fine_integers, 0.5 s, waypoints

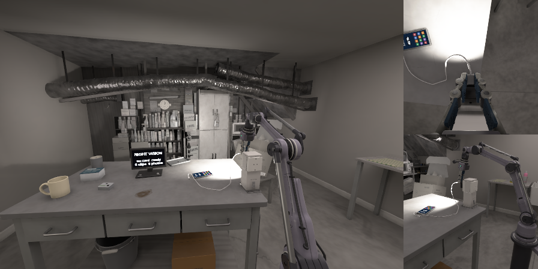R 321 -461 199, 15 -15 -98, -71 -71 0, 15. Camera 54 404 465, 57 -80 -17, -82 -58 0
32074,-46129,19894,28142,-11627,3021,1480

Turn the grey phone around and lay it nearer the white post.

32152,-46069,20446,28219,-11591,2924,3395
